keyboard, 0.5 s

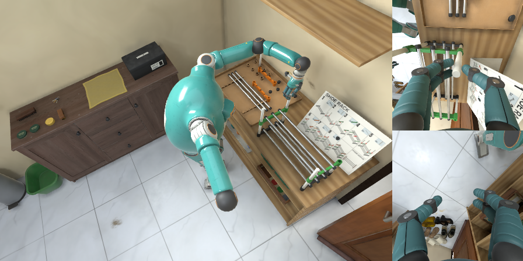R -16 1479 426, -1 100 2, 38 -2 93, 59, tips 0 -39 145, 12 37 146, -12 37 146. L 405 1103 899, -7 100 -3, 89 8 45, 15, tips 0 17 145, 12 -15 147, -12 -15 146. Base. Camera 2115, -12 84 53, 99 14 0

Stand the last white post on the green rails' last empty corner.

L> r9 z15 thumb 0 4 0 index 0 -4 0 middle 0 -4 0
